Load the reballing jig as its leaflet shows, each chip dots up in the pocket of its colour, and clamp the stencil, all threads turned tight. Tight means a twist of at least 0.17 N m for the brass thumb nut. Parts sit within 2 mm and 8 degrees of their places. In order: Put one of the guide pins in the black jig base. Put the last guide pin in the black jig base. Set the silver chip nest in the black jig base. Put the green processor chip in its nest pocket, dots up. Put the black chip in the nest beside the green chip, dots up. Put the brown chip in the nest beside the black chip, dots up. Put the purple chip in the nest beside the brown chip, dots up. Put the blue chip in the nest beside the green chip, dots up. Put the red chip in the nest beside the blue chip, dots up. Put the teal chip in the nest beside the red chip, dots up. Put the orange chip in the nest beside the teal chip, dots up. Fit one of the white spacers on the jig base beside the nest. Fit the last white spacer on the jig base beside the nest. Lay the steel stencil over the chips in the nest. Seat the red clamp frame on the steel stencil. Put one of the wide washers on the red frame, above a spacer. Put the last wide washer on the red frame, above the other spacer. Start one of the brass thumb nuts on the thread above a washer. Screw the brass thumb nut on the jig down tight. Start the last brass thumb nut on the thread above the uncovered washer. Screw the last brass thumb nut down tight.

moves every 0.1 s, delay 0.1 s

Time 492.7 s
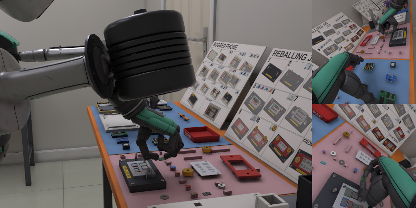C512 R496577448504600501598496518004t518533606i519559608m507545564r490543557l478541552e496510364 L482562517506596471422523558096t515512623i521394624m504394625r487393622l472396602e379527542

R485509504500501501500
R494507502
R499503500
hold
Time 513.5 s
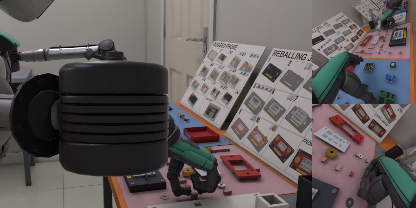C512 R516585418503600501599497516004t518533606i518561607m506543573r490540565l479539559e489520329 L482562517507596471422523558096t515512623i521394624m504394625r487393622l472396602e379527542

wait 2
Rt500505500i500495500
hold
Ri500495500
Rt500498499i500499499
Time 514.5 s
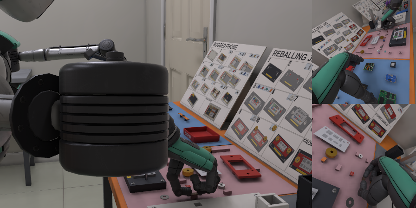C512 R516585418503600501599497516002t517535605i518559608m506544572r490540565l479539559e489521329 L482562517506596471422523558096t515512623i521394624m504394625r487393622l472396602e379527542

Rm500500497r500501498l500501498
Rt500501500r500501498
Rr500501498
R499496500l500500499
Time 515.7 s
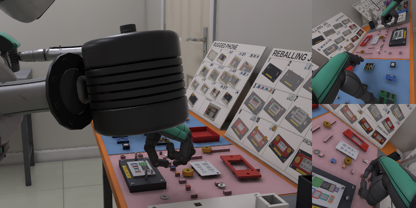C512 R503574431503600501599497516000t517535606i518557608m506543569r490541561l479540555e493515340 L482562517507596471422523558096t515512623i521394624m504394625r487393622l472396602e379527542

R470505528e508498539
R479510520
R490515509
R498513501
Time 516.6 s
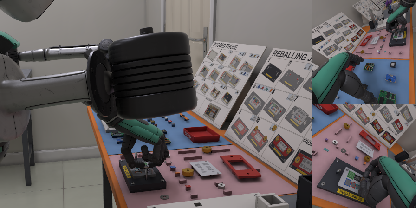C512 R492580441503600501599497516000t517535606i518557608m506543569r490541561l479540555e497516357 L482562517507596471422523558096t515512623i521394624m504394625r487393622l472396602e379527542

R500501499500502500500
R499502499500502500500
R500502500
R500501500
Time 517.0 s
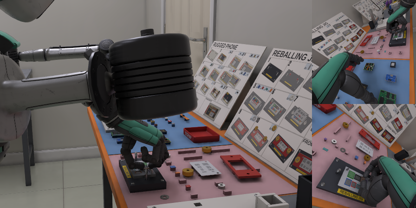C512 R492580441503600501599497514000t517535606i518557608m506543569r490541561l479540555e497516358 L482562517507596471422523558096t515512623i521394624m504394625r487393622l472396602e379527542

hold
hold
R500500500i500499500
Rt500501500
Rt500499500i500501500
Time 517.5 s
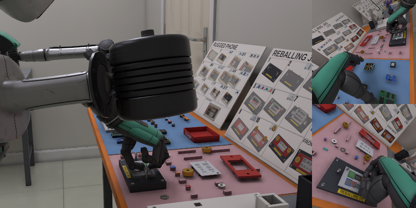C512 R492581441503600501599497514000t517535606i518557608m506543569r490541561l479540555e497516358 L482562517507596471422523558096t515512623i521394624m504394625r487393622l472396602e379527542

Rt500498500i500502500
Rt500497500i500503500
Rt500497500i499503500
Rt500496501i499505500m500500502r500500502l500500502
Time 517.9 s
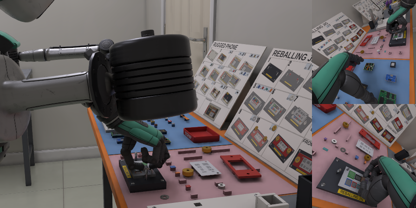C512 R492581441503600501599497514003t517534606i518559608m506543569r490541561l479540555e497516358 L482562517507596471422523558096t515512623i521394624m504394625r487393622l472396602e379527542

Rt500496500r500499503l500499503
Rt500497501m500500502r500499504l500499504
Rt500498500m500500502
R500498501500499500500i500501500m500500502r500500502
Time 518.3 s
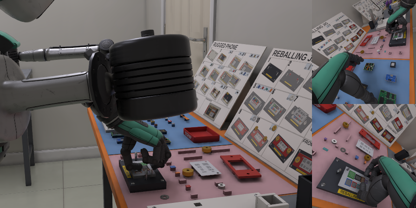C512 R492581441503600501599497514009t517530606i518564608m506543571r490540564l478539558e497516358 L482562517507596471422523558096t515512623i521394624m504394625r487393622l472396602e379527542

R501491505500494500500m500500502
R502485511500487500500m500500502r500500501
R504487519500477500500e498493493
R505494527500469500500m500501502e499497493
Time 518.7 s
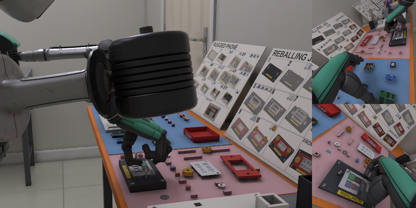C512 R493577444502600501596497527010t517529606i518565608m506543573r490540566l478539559e497514356 L482562517507596471422523558096t515512623i521394624m504394625r487393622l472396602e379527542

R507498530500466500500e500502494
R507499531501465500500e500504496
R507500531501465500500e501506498
R507501531501465500500e501505505
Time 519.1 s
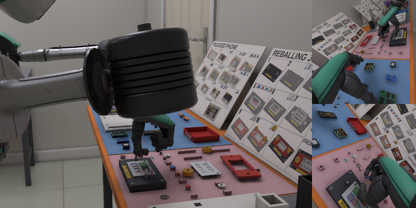C512 R495576456502600501576498565011t517529606i518565608m506544574r490540566l478539559e497515355 L482562517507596471422523558096t515512623i521394624m504394625r487393622l472396602e379527542

R507502531501465500500
R507502531501465500500
R506503531501465501500
R506504530501465501500
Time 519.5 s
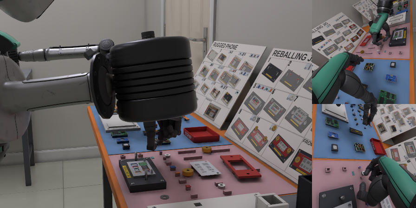C512 R498576469501600502534498594011t517529606i518565608m506544574r490540566l478539559e497517360 L482562517507596471422523558096t515512623i521394624m504394625r487393622l472396602e379527542

R505508525501469500500
R503512518502475500500
R501509509501486500500
R500503502501495500500
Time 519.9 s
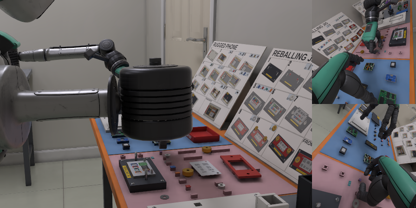C512 R501580480499600503489497599011t517529606i518565608m506544574r490540566l478539559e498527370 L482562517507596471422523558096t515512623i521394624m504394625r487393622l472396602e379527542

hold
hold
R500500500
hold
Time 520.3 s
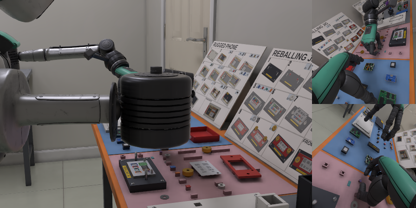C512 R501581480499600504485496599011t517529606i518565608m506544574r490540566l478539559e498528371 L482562517507596471422523558096t515512623i521394624m504394625r487393622l472396602e379527542

R500502500t500503500i500498500
R500505500500499500500t501505498i501495498m500500499r500500499
R500508500t500502500i500498500m500499500r500500501
R500508500t500502499i500497499r499500500
R500506500t501508497i501492496m500500498r500500498l501500498
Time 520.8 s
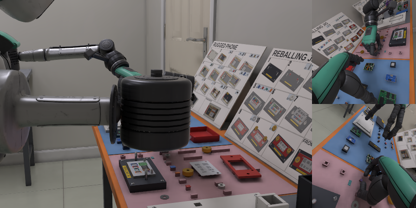C512 R501583480499600504484496599005t518532605i518562607m506544574r490540565l478539559e498530371 L482562517507596471422523558096t515512623i521394624m504394625r487393622l472396602e379527542

Rt500500501i500499500m500501500r499500500l501500500
R499500500t501504498i501495498m500501499r500500499l501500499
Rt499496502i499504503m500500502r500500502l500500501
Rm500500501l500500501
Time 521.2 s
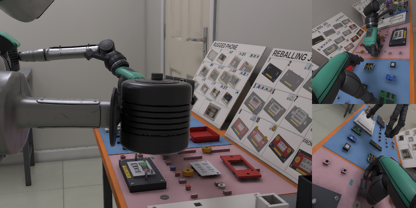C512 R501584480499600504484496599001t518535605i519559606m506544573r490540565l479539559e498531371 L482562517507596471422523558096t515512623i521394624m504394625r487393622l472396602e379527542

Rt499502502i500497502r500500501
Ri500496501
Ri500495500
Rt501503500i501495500
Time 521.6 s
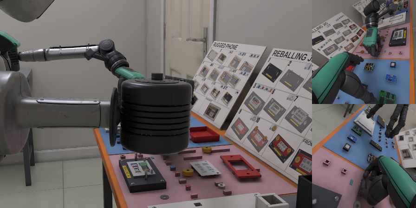C512 R501584480499600504484496599000t517536607i518557608m506544574r490540566l479539559e498531371 L482562517507596471422523558096t515512623i521394624m504394625r487393622l472396602e379527542

Ri501495499
hold
Rt500499498i500498498r500500499
Ri500497498m500500497r500500497l500501498
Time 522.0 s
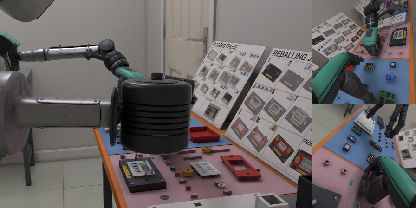C512 R501584480499600504484496599000t518538607i519554609m506544574r490540566l479539559e498530371 L482562517507596471422523558096t515512623i521394624m504394625r487393622l472396602e379527542

Rl501500497
Rm500500497r500500497
Rm500500497r500501498l500500498
Rm500500497r500501498
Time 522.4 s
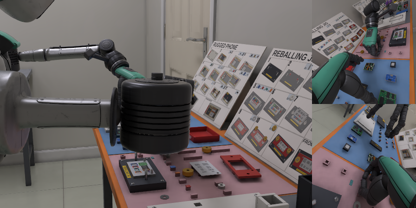C512 R501584480499600504484496599000t518537605i519554608m506544571r490540563l479539557e498531371 L482562517507595471422523558096t515512623i521394624m504394625r487393622l472396602e379527542

Rr500501498l500501499
R500496499
R500490499500501500500e500491499
R499486492500508500500t500501500l500500499
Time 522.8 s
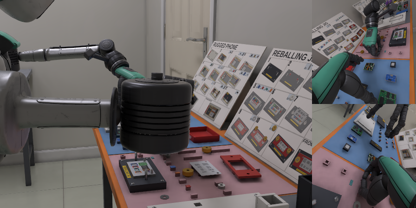C512 R501584480499600503484496599000t518537605i519553608m507544569r490541561l479540556e498530371 L482562517507595471422523558096t515512623i521394624m504394625r487393622l472396602e379527542

R496487482500520500500t500502500
R495491473500529500500
R494493470500532500500
R494495469500532501500
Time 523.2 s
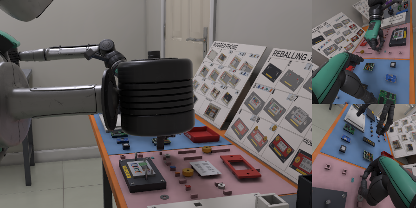C512 R499579472500600503515497599000t518537606i519553608m507544568r490541561l478540555e498519360 L482562517507595471422523558096t515512623i521394624m504394625r487393622l472396602e379527542

R494496469500532501500
R494497469500533500500e497489485
R494498469499533500500e497489491
R494498469499533500500
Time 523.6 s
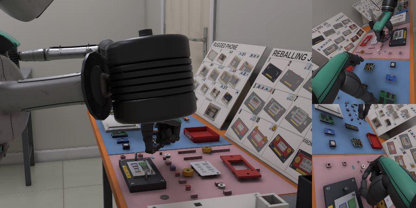C512 R497577458502600504559496581000t518537606i519553608m507544568r490541561l478540555e496515352 L482562517506595471422523558096t515512623i521394624m504394625r487393622l472396602e379527542

R494497469499533500500
R494500468499533501500
R494500469499533501500e500496504
R495504474498529501500e501497508
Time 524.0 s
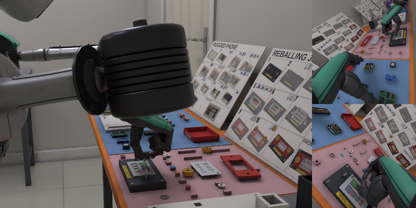C512 R495577447502600503587496549000t518537606i519553608m507544568r490541561l478540555e496514351 L482562517507595471422523558096t515512623i521394624m504394625r487393622l472396602e379527542

R497509482498522500500e502501511
R498509490498514500500
R499505496499507500500
hold
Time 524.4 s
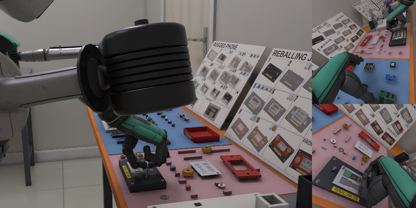C512 R493579438503600501598497517000t518537606i519553608m507544568r490541561l478540555e496514354 L482562517506596471422523558096t515512623i521394624m504394625r487393622l472396602e379527542

R500500500499500500500
hold
hold
R500501500500494501500
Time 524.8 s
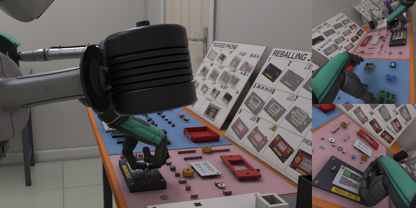C512 R493580438503600501599497516000t518537606i519553608m507544568r490541561l478540555e496514354 L482562517507596471422523558096t515512623i521394624m504394625r487393622l472396602e379527542

R500501500500488500500
R500501499500485500500
R500501499500486500500
R501501500500491500500
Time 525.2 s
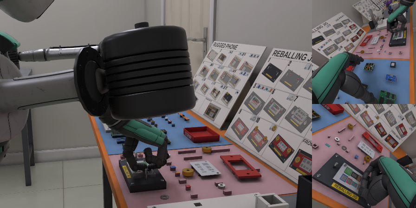C512 R493580438503600501594497533000t518537606i519553608m507544568r490541561l478540555e495515348 L482562517507596471422523558096t515512623i521394624m504394625r487393622l472396602e379527542

R500501500
R500501500
hold
hold
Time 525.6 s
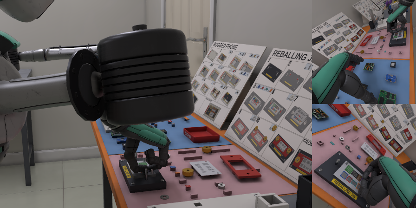C512 R493581438503600501593497538000t518537606i519553608m507544568r490541561l478540555e495515347 L482562517507596471422523558096t515512623i521394624m504394625r487393622l472396602e379527542

Ri500499500
Rt500500499i500500501
Rt500499500i500501500
Rt500498500i500502500
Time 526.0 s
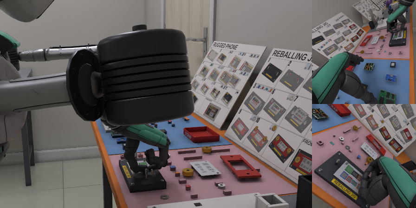C512 R493581438502600501593497538000t518537606i519553608m507544568r490541561l478540555e495515347 L482562517507596471422523558096t515512623i521394624m504394625r487393622l472396602e379527542

Rt500497501i499503500
Rt500496500i499504500
Rt500496500i499509500m500500502r500500502l500500502
Rt500499500i499509500r500499503l501499503
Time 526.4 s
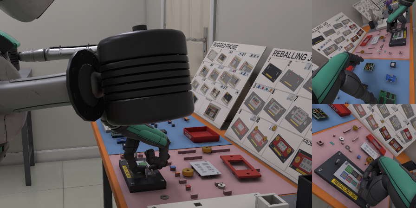C512 R493581438502600501593497538002t518533606i519556608m506544568r490541561l478540555e495515347 L482562517507596471422523558096t515512623i521394624m504394625r487393622l472396602e379527542

Rt500500501i499505500m500500502l501499504
Rm500500502r500500502
R501496502m500500504r500500503l500500502
R504491505500501501500t500503499i500497499m500500502r500500501
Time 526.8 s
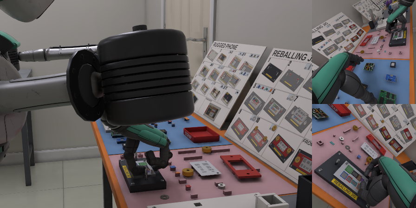C512 R493581438502600501593497538006t518533606i518563608m507544571r490540564l479539558e495515347 L482562517507596471422523558096t515512623i521394624m504394625r487393622l472396602e379527542

R511490512500505502500t500499500i500499500m500500502r500500502e501493512
R519496521499509504500t500499500i500499500e503495525
R524501526498512505500r500500501
R525503526498512505500
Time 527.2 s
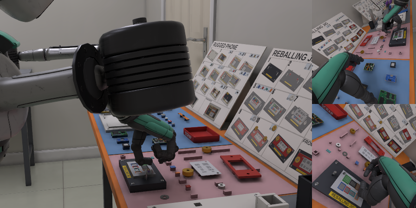C512 R498578443499600501595500531005t518533606i518562608m507543573r490540566l478539559e496513353 L482562517507596471422523558096t515512623i521394624m504394625r487393622l472396602e379527542

R521505522499510504500
R514507515500507503500
R507506508500505502500
R503503503
